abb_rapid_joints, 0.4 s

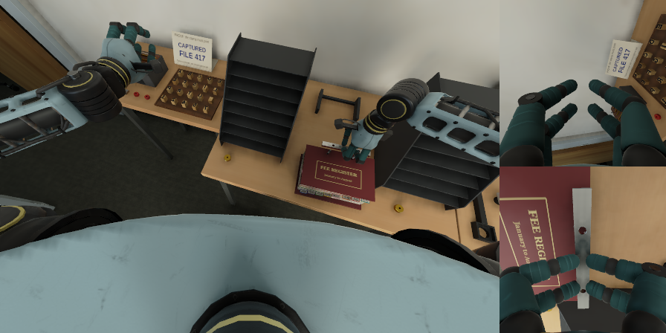R joints 70 73 -86 118 77 -79 58, 402 -294 110, 1 0 -100, 98 -20 1, 6, tips 19 -11 108, 19 11 109, -19 11 109, -19 -11 108. L joints 44 86 -55 135 -2 -48 90, 550 301 333, 98 0 -17, -17 0 -98, 13, tips 19 15 131, 19 -15 131, -19 -15 131, -19 15 131. Torso joints 699. Base. Head 4 67. Camera 111 4 614, 39 2 -92, 6 -100 0
T_ROB_R: MoveAbsJ [70.1,72.9,-86.0,118.2,77.1,-79.2,57.8], vmax, fine, tool0;
T_ROB_R: g_MoveTo 5.8;
T_ROB_R: Set_thumb [18.6,-10.8,108.3];
T_ROB_R: Set_index [18.6,11.1,108.7];
T_ROB_R: Set_middle [-18.6,11.2,108.6];
T_ROB_R: Set_ring [-18.6,-10.8,108.2];
T_ROB_L: MoveAbsJ [43.7,86.4,-55.1,135.3,-2.3,-48.3,89.7], vmax, fine, tool0;
T_ROB_L: g_MoveTo 13.4;
T_ROB_L: Set_thumb [18.8,15.1,130.8];
T_ROB_L: Set_index [18.6,-14.5,130.5];
T_ROB_L: Set_middle [-18.6,-15.2,131.2];
T_ROB_L: Set_ring [-18.6,14.9,131.0];
Set_torso [698.7];
Set_base [0.0,0.0,0.0];
Set_head [3.6,66.8];

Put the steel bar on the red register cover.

T_ROB_R: MoveAbsJ [68.6,73.0,-87.3,118.8,75.3,-77.1,58.8], vmax, fine, tool0;
T_ROB_R: g_MoveTo 0.0;
T_ROB_R: Set_thumb [18.6,-2.9,102.3];
T_ROB_R: Set_index [18.6,-1.8,97.7];
T_ROB_R: Set_middle [-18.6,-1.8,97.6];
T_ROB_R: Set_ring [-18.6,1.2,98.3];
T_ROB_L: Set_thumb [18.7,14.4,130.8];
T_ROB_L: Set_index [18.6,-14.1,130.5];
T_ROB_L: Set_middle [-18.6,-15.0,131.1];
T_ROB_L: Set_ring [-18.6,14.4,131.1];
Set_base [-0.1,0.0,0.0];
